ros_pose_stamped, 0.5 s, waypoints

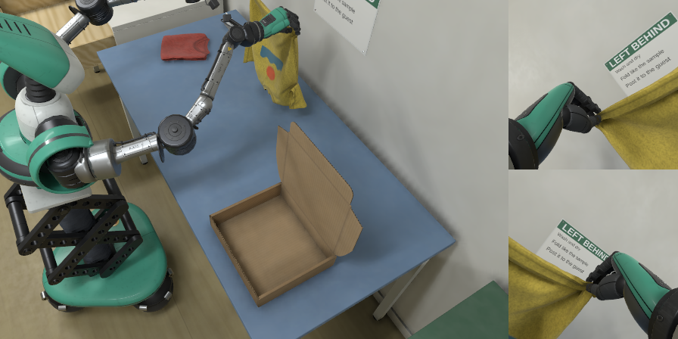R 823 -119 419, 76 0 -65, 65 0 76, 0, tips 14 39 125, 21 52 126, 4 52 126, -13 47 122, -28 49 110. L 824 136 419, 76 -1 -65, -65 1 -76, 0, tips 16 -36 125, 23 -50 126, 4 -49 127, -13 -47 122, -28 -49 110. Base. Camera 133 -1047 1194, 31 52 -80, 86 -50 1
right_pose: {position: {x: 0.8235, y: -0.1187, z: 0.4191}, orientation: {x: 0.642, y: 0.642, z: 0.298, w: 0.295}}
right_gripper: {position: 0.0000}
right_thumb: {thumb_x: 0.0145, thumb_y: 0.0393, thumb_z: 0.1249}
right_index: {index_x: 0.0211, index_y: 0.0524, index_z: 0.1263}
right_middle: {middle_x: 0.0043, middle_y: 0.0516, middle_z: 0.1258}
right_ring: {ring_x: -0.0126, ring_y: 0.0473, ring_z: 0.1217}
right_little: {little_x: -0.0278, little_y: 0.0492, little_z: 0.1096}
left_pose: {position: {x: 0.8242, y: 0.1363, z: 0.4187}, orientation: {x: -0.640, y: 0.646, z: -0.295, w: 0.292}}
left_gripper: {position: 0.0000}
left_thumb: {thumb_x: 0.0156, thumb_y: -0.0364, thumb_z: 0.1246}
left_index: {index_x: 0.0226, index_y: -0.0504, index_z: 0.1257}
left_middle: {middle_x: 0.0041, middle_y: -0.0492, middle_z: 0.1270}
left_ring: {ring_x: -0.0126, ring_y: -0.0469, ring_z: 0.1218}
left_little: {little_x: -0.0279, little_y: -0.0488, little_z: 0.1095}
base: {forward: 0.0000, left: 0.0000, turn_left: 0.000}

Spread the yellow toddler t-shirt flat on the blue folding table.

right_pose: {position: {x: 0.7884, y: -0.1190, z: 0.3865}, orientation: {x: 0.651, y: 0.651, z: 0.278, w: 0.275}}
right_thumb: {thumb_x: 0.0167, thumb_y: 0.0595, thumb_z: 0.1172}
right_index: {index_x: 0.0200, index_y: 0.0397, index_z: 0.1216}
right_middle: {middle_x: 0.0046, middle_y: 0.0465, middle_z: 0.1235}
right_ring: {ring_x: -0.0126, ring_y: 0.0480, ring_z: 0.1217}
right_little: {little_x: -0.0277, little_y: 0.0492, little_z: 0.1096}
left_pose: {position: {x: 0.7874, y: 0.1373, z: 0.3863}, orientation: {x: -0.649, y: 0.654, z: -0.276, w: 0.272}}
left_thumb: {thumb_x: 0.0173, thumb_y: -0.0563, thumb_z: 0.1170}
left_index: {index_x: 0.0204, index_y: -0.0397, index_z: 0.1220}
left_middle: {middle_x: 0.0047, middle_y: -0.0414, middle_z: 0.1229}
left_ring: {ring_x: -0.0126, ring_y: -0.0476, ring_z: 0.1217}
